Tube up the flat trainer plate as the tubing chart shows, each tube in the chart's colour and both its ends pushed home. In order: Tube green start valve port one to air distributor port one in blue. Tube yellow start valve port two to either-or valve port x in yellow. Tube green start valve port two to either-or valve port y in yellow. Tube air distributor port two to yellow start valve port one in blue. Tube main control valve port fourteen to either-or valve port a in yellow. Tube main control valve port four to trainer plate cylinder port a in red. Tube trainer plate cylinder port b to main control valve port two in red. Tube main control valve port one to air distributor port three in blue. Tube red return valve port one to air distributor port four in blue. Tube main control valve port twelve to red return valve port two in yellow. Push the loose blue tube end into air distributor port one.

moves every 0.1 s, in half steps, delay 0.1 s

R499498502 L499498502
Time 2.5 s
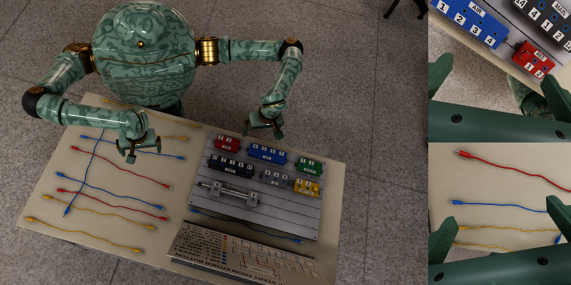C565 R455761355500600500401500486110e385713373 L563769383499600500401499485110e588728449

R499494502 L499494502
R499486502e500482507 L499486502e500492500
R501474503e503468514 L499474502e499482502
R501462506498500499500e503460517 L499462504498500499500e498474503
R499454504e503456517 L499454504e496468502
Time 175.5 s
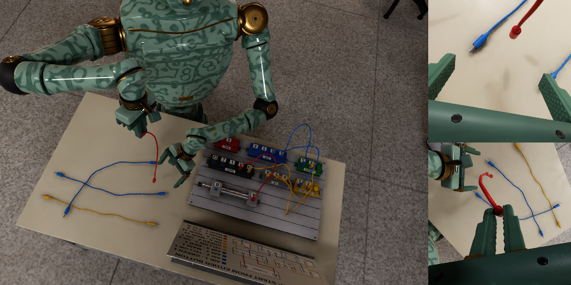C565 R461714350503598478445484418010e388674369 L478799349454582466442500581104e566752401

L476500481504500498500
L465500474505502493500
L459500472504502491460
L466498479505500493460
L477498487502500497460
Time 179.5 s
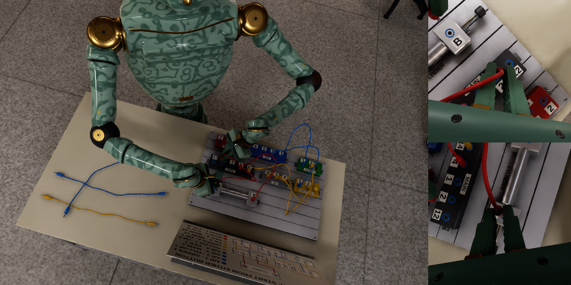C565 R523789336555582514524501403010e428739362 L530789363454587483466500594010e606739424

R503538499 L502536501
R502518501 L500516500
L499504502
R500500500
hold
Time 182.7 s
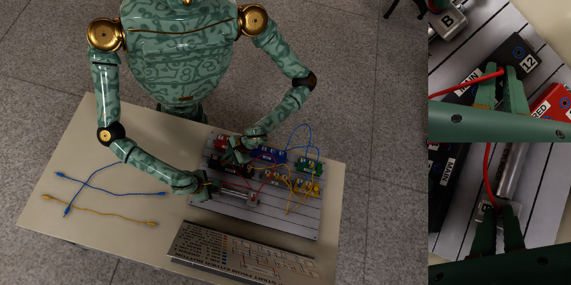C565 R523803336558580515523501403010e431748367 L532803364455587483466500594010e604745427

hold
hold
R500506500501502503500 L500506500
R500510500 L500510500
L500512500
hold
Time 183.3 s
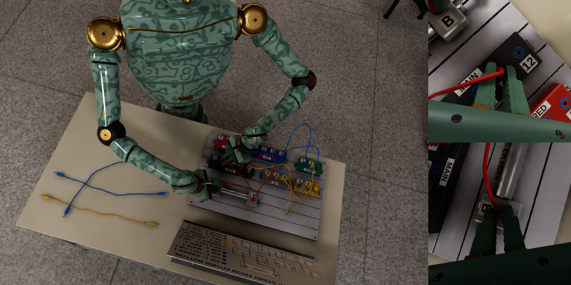C565 R523803336558581514522501403010e431748367 L532803364455587482466501594010e604745428

hold
R501500498500500500500 L501500498500500500500
hold
hold
hold
R500500500 L500500500500500500500
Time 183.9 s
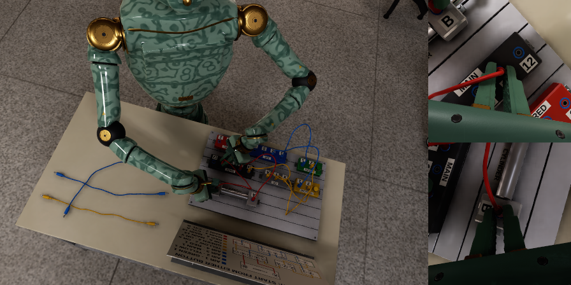C565 R523803336558581514522501403010e431748367 L532803364454587483466501594010e604745428

hold
hold
hold
R500500500500500500513 L500500500500500500513
hold
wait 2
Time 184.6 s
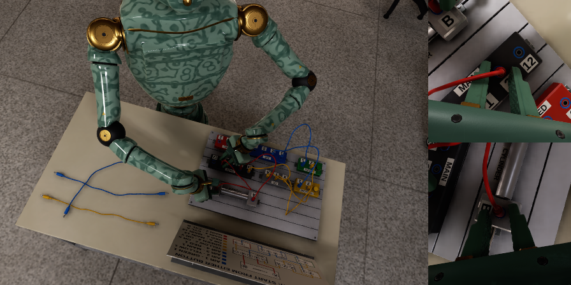C565 R523803336557581514522501403023e431748367 L532803364454587483466500594023e604745428

R497494501
R482482498
R467466495499500502500
R454442490499506504500
R448428491499516509500
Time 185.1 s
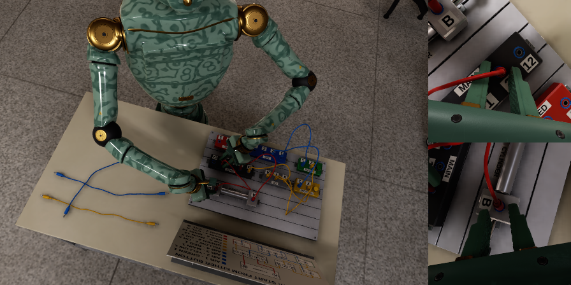C565 R518798335557581513521501402023e423744365 L532803364454587483466500594023e604745428

R455436496499534516500
R464450500500550524500
R471456504502556528500
R470458509505558528500 L503496502
R469458513508558527500 L513482506
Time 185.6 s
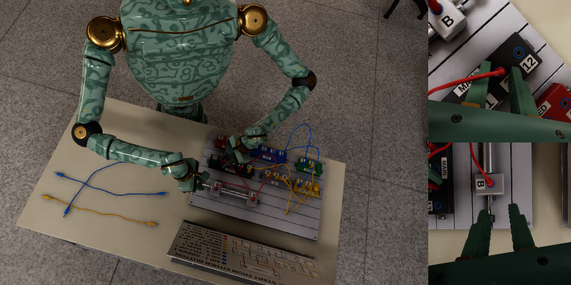C565 R508783334544590494486500401023e415734360 L532803364454587483466501594023e604745428

R469458517511558527500 L523462509
R468462522514558526500 L537434513498498499500
R466466525517558524500 L545412516500496500500
R464474528521558522500 L540398513501494503500
R460480531523558520500 L525394505499490504500
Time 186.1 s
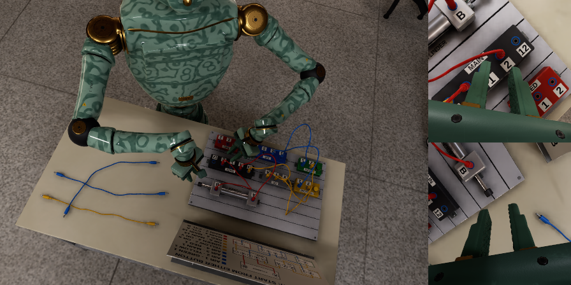C565 R498771340513598488431500428023e419716354 L541786368455587481463501593023e613733433

R459486532524558519500 L499396487499488504500
R456492533526558515503 L472408466501488506500
R454498532526558511500 L445440443501486506500
R454500532528558509500 L425472425499486504508
R456502533529558508500 L418490417497488505500
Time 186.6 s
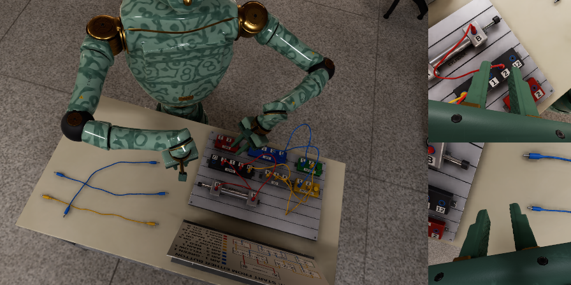C565 R486769348498600508403500475026e415707354 L535763358453585475452500588023e609727420

R456504533529558503500 L420500419497488505526
R456506533528558498500 L428506429497488505500
R456510533527558496500 L438506438498488503520
R459514532526558494500 L454506454
R460520531527558489503 L470506470497496501500
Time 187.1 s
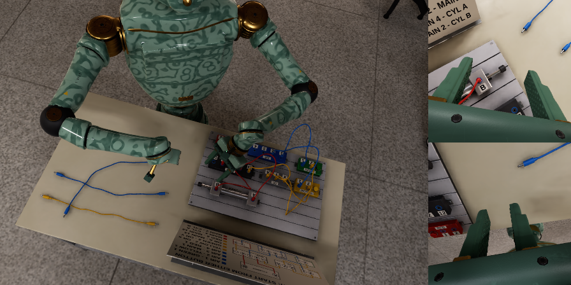C565 R474771356510594532405500531026e397709359 L516764338453583469443499582071e592731402

R464526528526558486500 L486502485
R466532525523558484500
R471538521520558482500 L502500501499500502500
R475542519518556481500
R480546515516556477500
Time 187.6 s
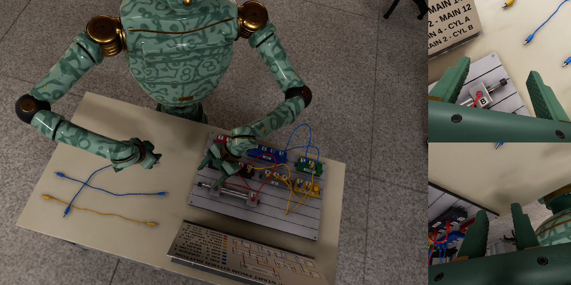C565 R465779363541583538432500574029e379716371 L513765335453582467442500582071e591731401

R484550513513558475500 L499500502
R488550511508558474500
R492548509506556473500
R497546505504552476500
R496542502502544479500
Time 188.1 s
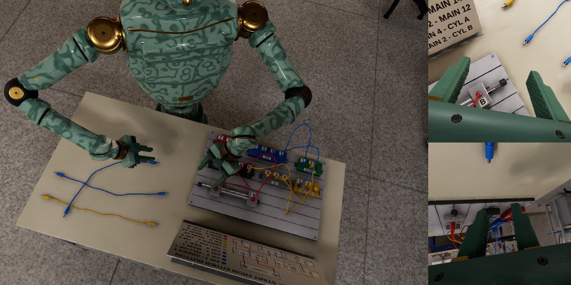C565 R460793366574566515481500598029e364722389 L513765335453582467442500582071e591732401

R496538502499526487500
R499534502499512494500
R502520501
hold
hold
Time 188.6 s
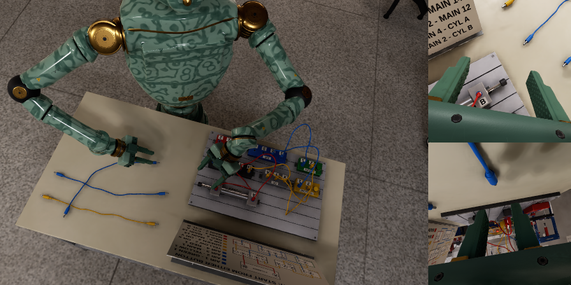C565 R459803366581558498503500600029e363728395 L513765335453582467442500582071e591732401

hold
hold
R501514498
R501530498498500499500
R500540500498498499500
R498542499
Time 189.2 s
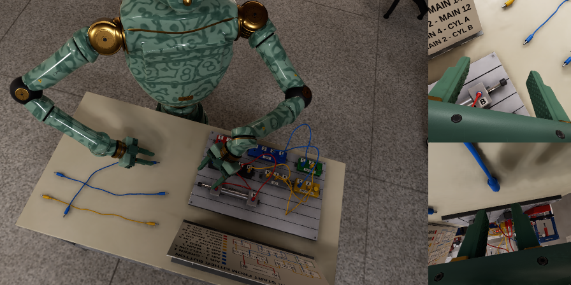C565 R460806366582558498503500600029e364731395 L513765335453582467442500582071e591732401

R500532500
R500518500498500499500
R498508499
R499502502500500500471
hold
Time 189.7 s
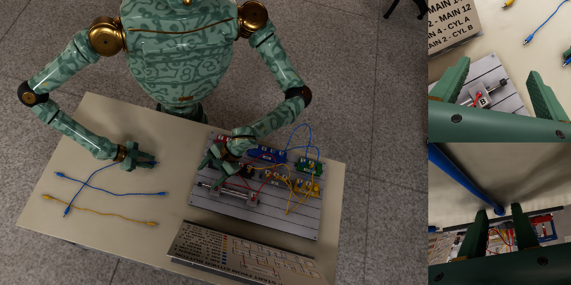C565 R459814366582557498502500600029e366737396 L513765335453582467442500582071e591732401

hold
hold
hold
hold
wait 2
R502496501
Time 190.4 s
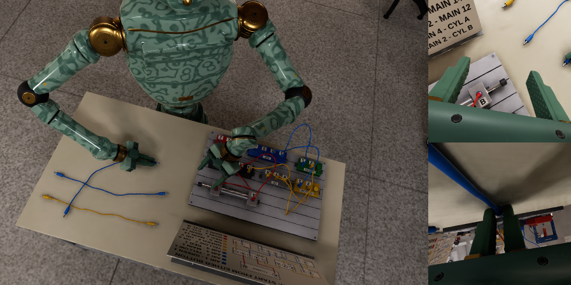C565 R459814366582557498502500600011e366737396 L513765335453582467442500582071e591732401

R502478501
R503456502500496500500
R505430503502482508500
R511410502499464519500e496442463
R514400500495442525500
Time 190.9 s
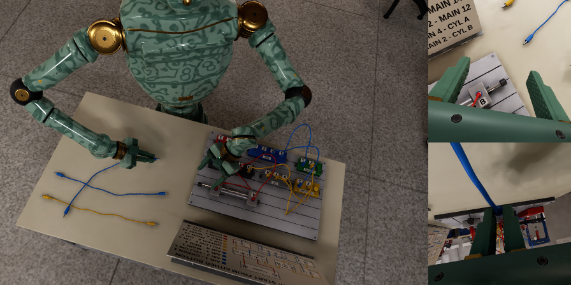C565 R461801366579561506493500600010e364730393 L513765335453582467442500582071e591732401

R517398497491424530500
R520400492485416533500
R525404488481414531500
R527412485476414527500
R528418483473412522500
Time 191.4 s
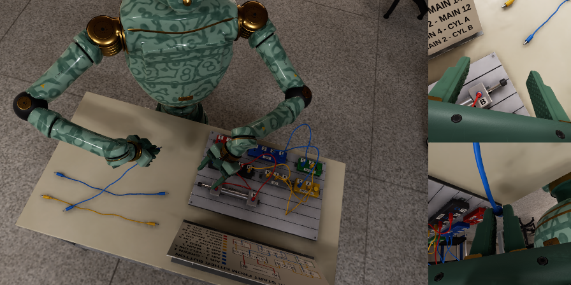C565 R467772364536584541423502563010e382716369 L513765335453582467442500582071e591732401

R527424482470412519500
R525428481467412513500 L498498503
R522430479467414506500e573428465 L485500511
R517434478467414502500e556436478 L469502525
R509436477466416496500e534460489 L451508539
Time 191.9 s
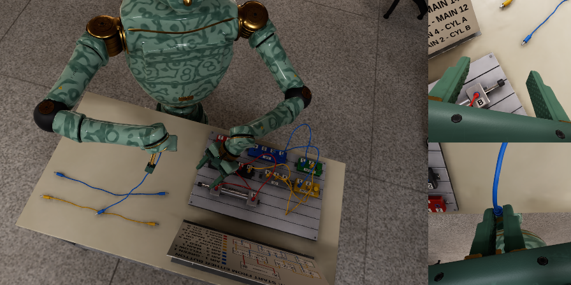C565 R474752358497597525401501485010e404699356 L510765337453582467442500582071e590732401

R501436477468418490500 L441516547
R493434476470422484500 L436528548
R485432473471432482500 L441542544
R470426472475460483500 L452558538
R459420472481488485500 L464568528
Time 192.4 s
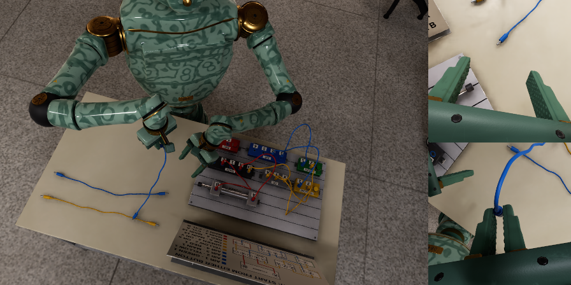C565 R472735351503600497429500429011e401695358 L495774348453582467442500582071e584738399

R452420474491500492500 L478570519
R451428479 L487564513
R457442485e475476519 L495548507
R466458489 L499534502
R480478494 L500518500
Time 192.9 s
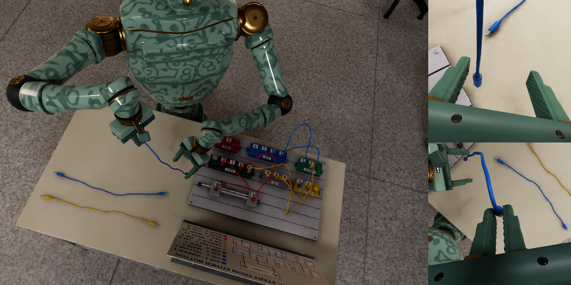C565 R459716345509599492431500428010e389687365 L491790351453582467442500582071e579748404

hold
L502498501
hold
R501498503498500499500
hold
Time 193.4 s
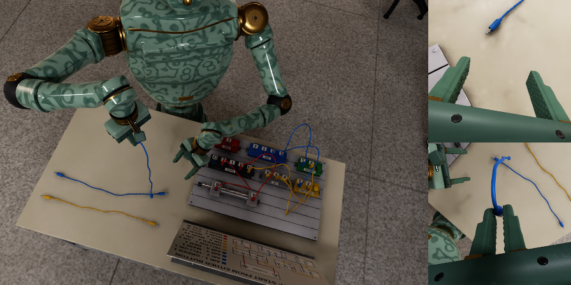C565 R458714344509599492430500428010e388686366 L491792351453582467442500582071e579749405

hold
hold
hold
hold
hold
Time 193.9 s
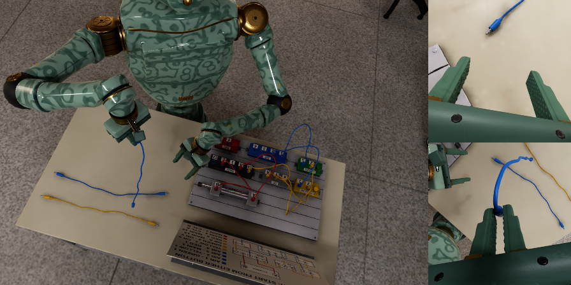C565 R458714345509599491430500428010e387686366 L491792351453582467442500582071e579749405

hold
hold
hold
hold
hold
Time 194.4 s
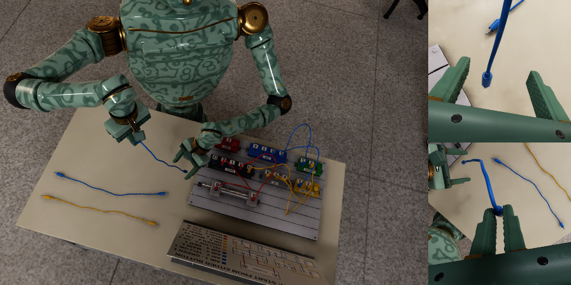C565 R458714345509599491431500428010e387686366 L491792351453582467442500582071e579749405

hold
hold
L481504489499500502533
L459512475
L443516463
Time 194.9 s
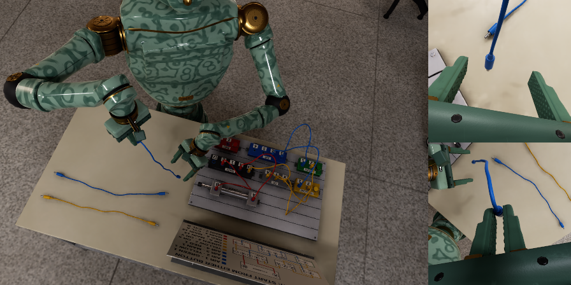C565 R458714345509599491431500428010e387686366 L488793350453582467442500582092e577749404

L433518456
L434518458
L441516462
L454512471
L469508479
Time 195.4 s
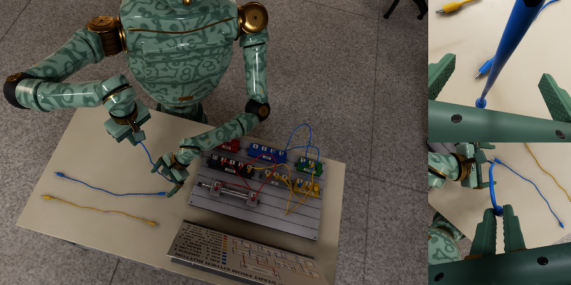C565 R458714345509599491431500428010e387686366 L471798338453582468443499582104e558750397

L483504489497500501500
hold
hold
hold
hold
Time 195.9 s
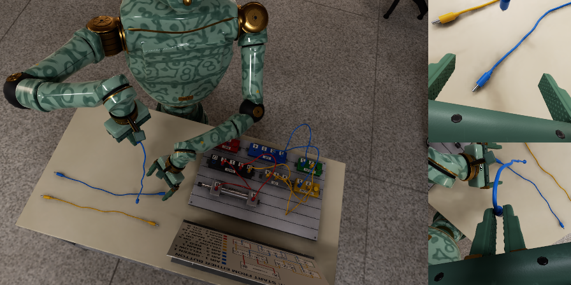C565 R458714345509599491431500428010e387686366 L468799336453581467443500582104e552749396

hold
hold
hold
hold
hold
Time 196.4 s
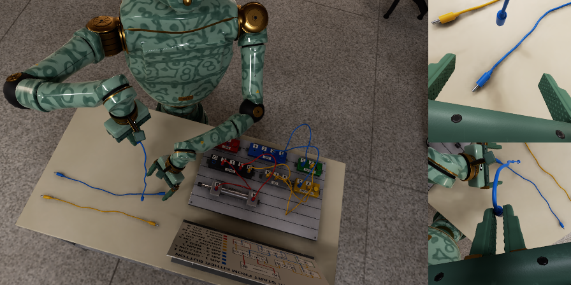C565 R458714345509599491430500428010e387686366 L468799336453581467443500582104e552749396

hold
hold
hold
hold
hold
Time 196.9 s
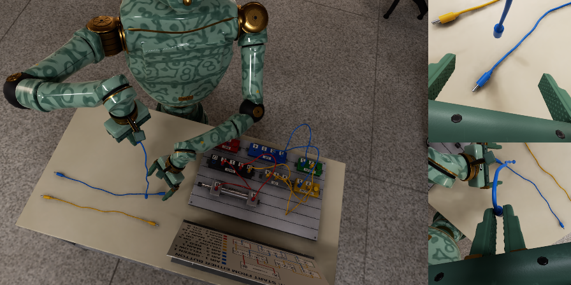C565 R458714345509599491431500428010e387686366 L468799336453581467443500582104e552749396

hold
hold
hold
hold
hold
